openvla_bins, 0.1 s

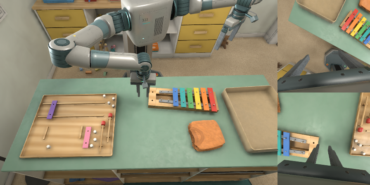R 26 11 937, 2 57 82, -100 -4 5, 38. L 517 -300 970, 1 57 82, -79 50 -34, 128. Base. Camera 1658, -1 -57 -82

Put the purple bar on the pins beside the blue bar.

109 130 127 127 127 128 76 128 128 128 128 128 128 255 128 128 128
